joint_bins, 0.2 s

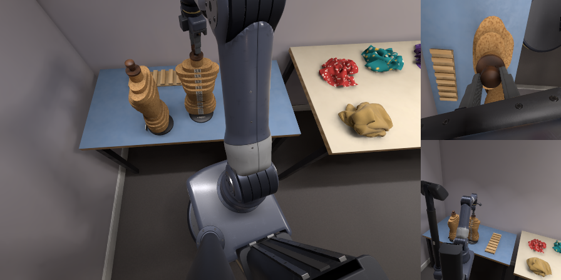R joints 1 36 62 0 82 83, 579 -10 436, 0 0 -100, -99 -11 0, 32. Torso joints 573. Base. Camera -1 133 876, 40 -14 -91, -33 -94 0

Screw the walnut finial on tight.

128 128 128 128 128 211 0 128 128 128 128
